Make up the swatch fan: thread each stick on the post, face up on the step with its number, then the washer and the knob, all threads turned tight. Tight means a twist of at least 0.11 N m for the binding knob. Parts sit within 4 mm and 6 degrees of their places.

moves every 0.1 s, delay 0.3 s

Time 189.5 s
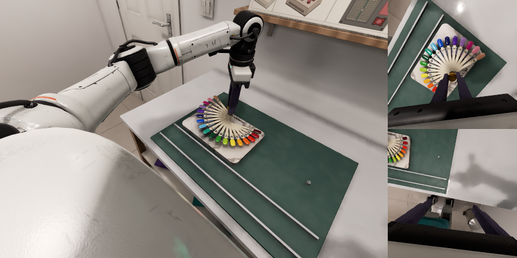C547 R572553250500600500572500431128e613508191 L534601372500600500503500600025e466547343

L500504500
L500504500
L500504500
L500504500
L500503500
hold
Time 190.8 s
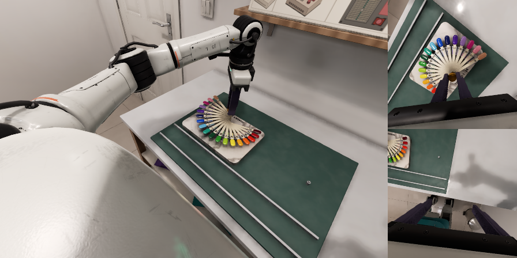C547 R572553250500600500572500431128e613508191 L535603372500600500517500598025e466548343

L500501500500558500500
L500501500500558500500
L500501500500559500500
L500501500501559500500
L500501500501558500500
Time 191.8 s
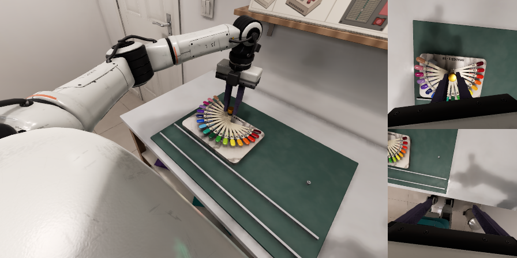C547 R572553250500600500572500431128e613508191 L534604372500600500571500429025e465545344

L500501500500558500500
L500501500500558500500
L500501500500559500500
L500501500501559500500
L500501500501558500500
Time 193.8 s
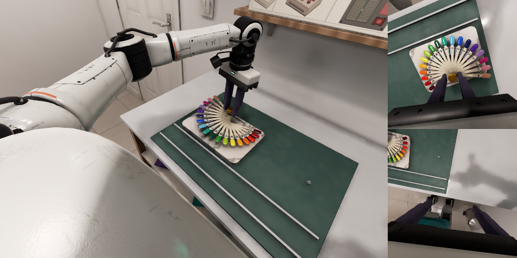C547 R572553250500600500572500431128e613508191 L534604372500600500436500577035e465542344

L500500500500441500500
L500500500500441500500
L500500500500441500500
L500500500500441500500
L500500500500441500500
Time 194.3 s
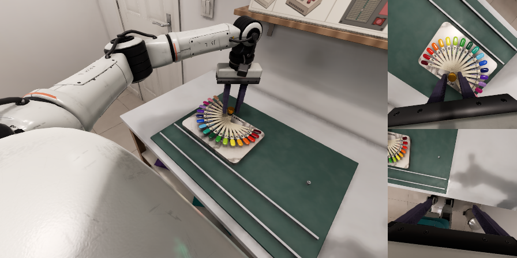C547 R572553250500600500572500431128e613508191 L534604372500600500402500478035e465543344

L501500500500441500500
L501500500500441500500
L500500500500441500500
L500500500500441500500
L500500500501441500500
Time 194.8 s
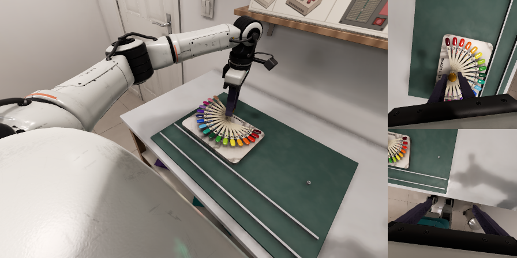C547 R572553250500600500572500431128e613508191 L535604372500600500477500403035e465544344

L500500500501441500500
L499500500500441500500
L499500500500441500500
L500500500500441500500
L501500500500441500500e501498500
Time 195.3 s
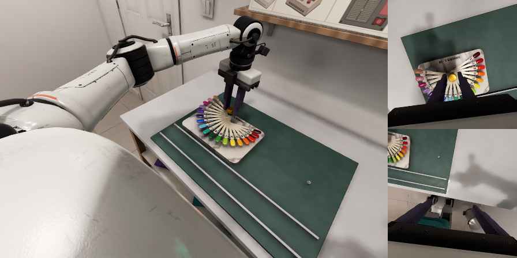C547 R572553250500600500572500431128e613508191 L534604372500600500577500436035e465546344

L500500500500441500500
L500500500500441500500
L500501500500441500500
L500500500500441500500
L500500500500441500500
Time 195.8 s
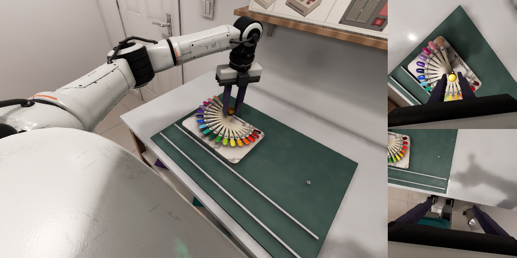C547 R572553250500600500572500431128e613508191 L534604372500600500591500541035e466546344

L500500500500441500500
L500500500500445500500
L500500500500465500500
hold
hold
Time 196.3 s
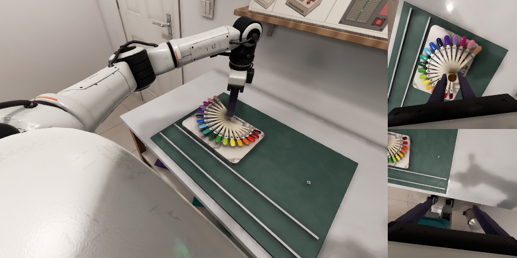C547 R572553250500600500572500431128e613508191 L534604372500600500506500600035e466548343

hold
L500500500500500500466
hold
hold
hold
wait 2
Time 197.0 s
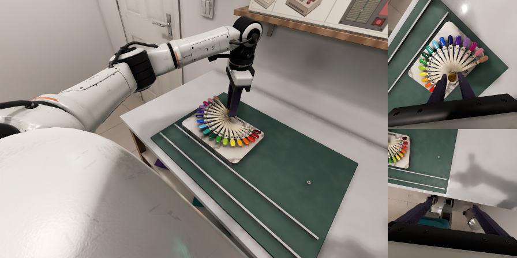C547 R572553250500600500572500431128e613508191 L534604372500600500495500600025e466548343

L500500500500513500500
L500500500500537500500
L500500500500554500500
L500500500500558500500
L500500500500559500500
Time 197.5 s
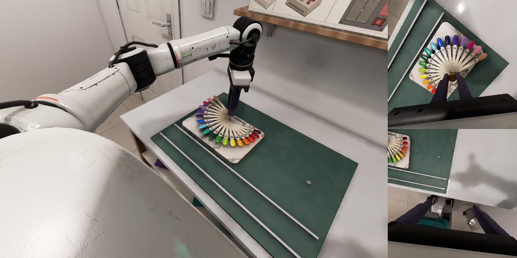C547 R572553250500600500572500431128e613508191 L534604372500600500531500595025e466548343

L500500500500559500500
L500500500500559500500
L500500500500559500500
L500500500500560500500
L500500500500560500500
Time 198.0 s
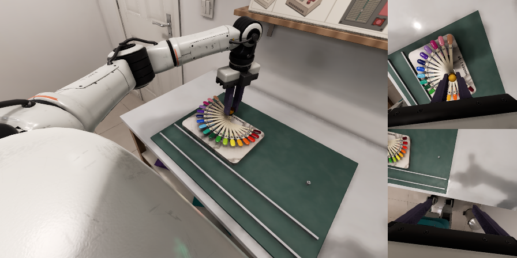C547 R572553250500600500572500431128e613508191 L534604372500600500597500526025e465546344

L500500500500559500500
L500500500500559500500
L500500500500559500500
L500500500500559500500
L500500500500559500500
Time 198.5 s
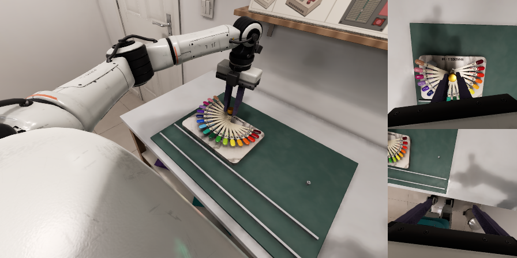C547 R572553250500600500572500431128e613508191 L534604372500600500565500424025e465545344

L500500500500559500500
L500500500500559500500
L500500500500559500500
L500500500500560500500
L500500500500560500500
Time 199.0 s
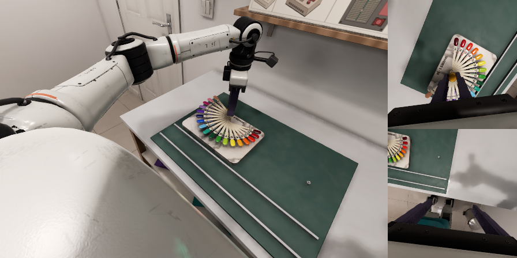C547 R572553250500600500572500431128e613508191 L534604372500600500461500408025e465544344

L500500500500559500500
L500500500500559500500
L500499500500559500500
L500499500500559500500
L500499500500559500500
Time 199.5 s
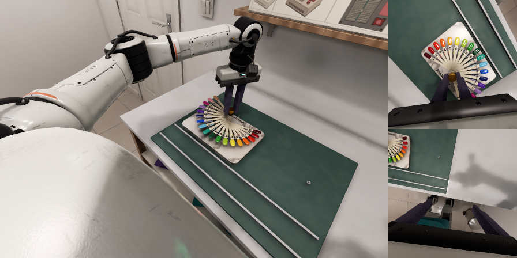C547 R572553250500600500572500431128e613508191 L534604372500600500400500495025e465543344

L500499500500559500500
L500499500500546500510
L500499500500523500500
hold
hold
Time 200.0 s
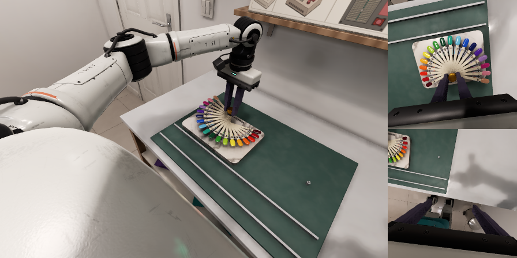C547 R572553250500600500572500431128e613508191 L534604371500600500445500583025e465542344

hold
hold
L500501500500486500500
L500501500500463500500
L500500500500447500500
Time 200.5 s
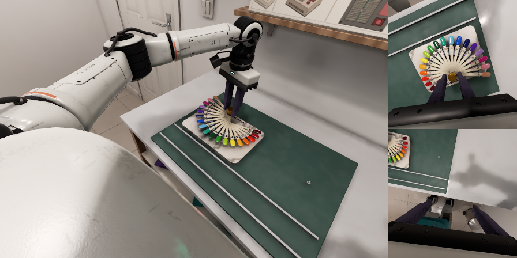C547 R572553250500600500572500431128e613508191 L534604372500600500449500586035e465542344

L500500500500442500500
L500500500500441500500
L500500500500441500500
L500500500500441500500
L500500500500441499500
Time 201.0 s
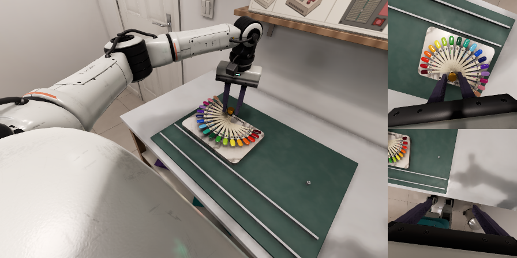C547 R572553250500600500572500431128e613508191 L534604372500600500401500512035e465542344

L500500500500441499500
L499501500500441500500
L500500499500441500500
L501500500500441500500
L500500500500441500500
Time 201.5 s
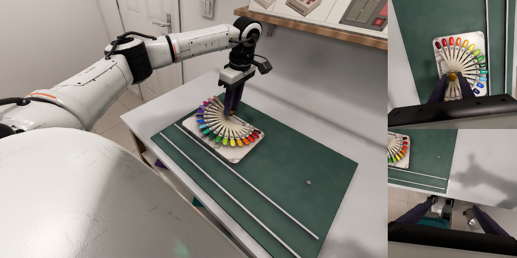C547 R572553250500600500572500431128e613508191 L534604372500600500445500416035e465544344

L500500500500441500500
L500500500500441500500
L500500500500441500500
L500500500500441500500
L500500500500441500500
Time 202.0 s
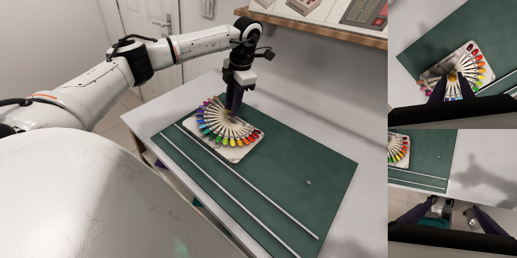C547 R572553250500600500572500431128e613508191 L535604372500600500551500414035e465545344

L500500500500441500500
L500500500500441500500
L500500500500441500500
L500500500500441500500
L500500500500441500500
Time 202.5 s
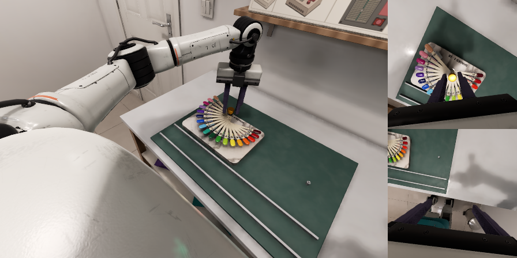C547 R572553250500600500572500431128e613508191 L534604372500600500600500508035e466547344

L500500500500441500500
L500500500500441500500
L500500500500441500500e500500500
L500500500500454500500
L499500500500477500500
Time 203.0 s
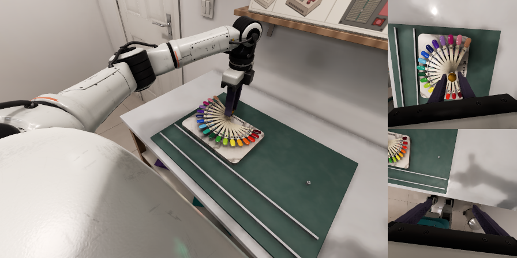C547 R572553250500600500572500431128e613508191 L535604372500600500537500593035e466549343

hold
L500500500
hold
L500500500500501500466
L500500500
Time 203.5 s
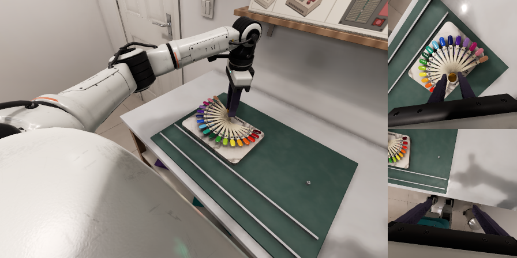C547 R572553250500600500572500431128e613508191 L534604371500600500495500600035e466549343

hold
hold
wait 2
L500500500500513500500
L500500500500537500500
L500500500500553500500
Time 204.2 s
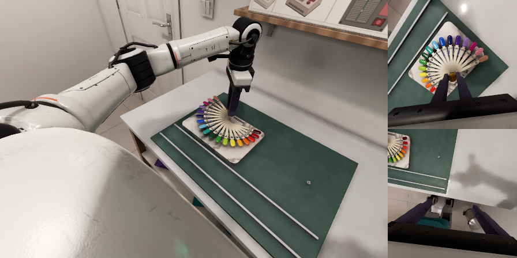C547 R572553250500600500572500431128e613508191 L534604372500600500496500600025e466549343

L500500500500558500500
L500500500500559500500
L500500500500559500500
L500500500500559500500
L500500500500559500500
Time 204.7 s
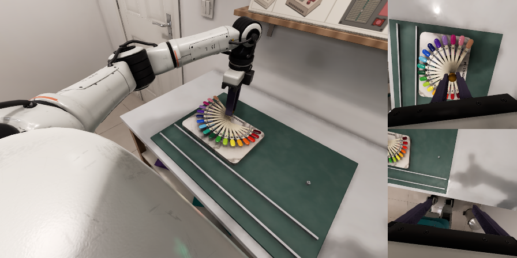C547 R572553250500600500572500431128e613508191 L534604372500600500569500572025e465547344

L500500500501559500500
L500500500501559500500
L500500500500560500500
L500500500500560500500
L500500500500559500500
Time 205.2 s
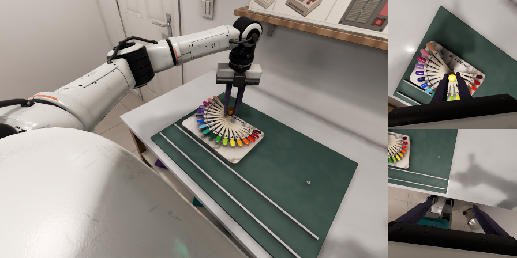C547 R572553250500600500572500431128e613508191 L534604372500600500595500470025e465545344

L500500500500559500500
L499500500500559500500
L499500500500559500500
L499500500500559500500
L500500500500559500500
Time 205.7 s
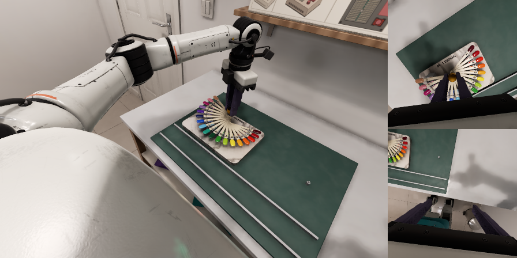C547 R572553250500600500572500431128e613508191 L535604372500600500514500401025e465544344

L500500500501559500500
L500499500501559500500
L499499500500559500500
L500499500500559500500
L500499500500560500500
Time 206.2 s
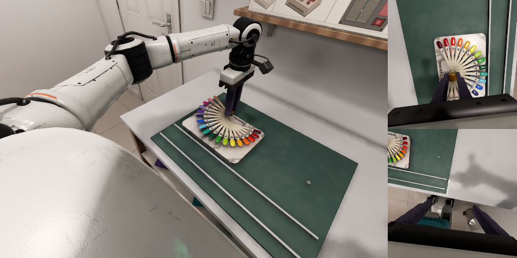C547 R572553250500600500572500431128e613508191 L535604371500600500418500443025e465543344

L500499500500560500500
L500499500501559500500
L500499500501559500500
L500499500500546500510
L500499500500522500500
